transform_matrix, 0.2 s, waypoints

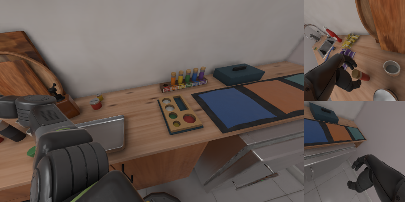R 467 -329 222, 0 0 -100, 100 -9 0, 42, tips 15 18 124, 23 75 126, 7 75 125, -10 40 66, -22 39 60. L -237 817 109, 0 -1 -100, 37 -93 0, 41, tips 15 -19 124, 24 -75 126, 7 -75 125, -10 -41 66, -21 -39 60. Base. Head 43 36. Camera 120 61 417, 51 56 -65, 68 -73 -9
right matrix: 0.088 0.996 0.002 0.467 0.996 -0.088 0.003 -0.329 0.003 0.002 -1.000 0.222; gripper: 0.042; thumb: 0.015 0.018 0.124; index: 0.023 0.075 0.126; middle: 0.007 0.075 0.125; ring: -0.010 0.040 0.066; little: -0.022 0.039 0.060
left matrix: 0.928 0.371 -0.001 -0.237 0.371 -0.928 -0.006 0.817 -0.003 0.005 -1.000 0.109; gripper: 0.041; thumb: 0.015 -0.019 0.124; index: 0.024 -0.075 0.126; middle: 0.007 -0.075 0.125; ring: -0.010 -0.041 0.066; little: -0.021 -0.039 0.060
base: 0.000 0.000 0.000
head: 0.752 0.620

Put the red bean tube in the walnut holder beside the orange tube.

right matrix: 0.088 0.996 0.002 0.467 0.996 -0.088 0.003 -0.328 0.003 0.001 -1.000 0.222; thumb: 0.015 0.018 0.125; little: -0.021 0.039 0.060
left matrix: 0.928 0.371 0.000 -0.237 0.371 -0.928 -0.005 0.817 -0.002 0.005 -1.000 0.109; gripper: 0.032; thumb: 0.015 -0.024 0.124; index: 0.024 -0.070 0.125; middle: 0.007 -0.070 0.125; ring: -0.010 -0.041 0.065
head: 0.750 0.620
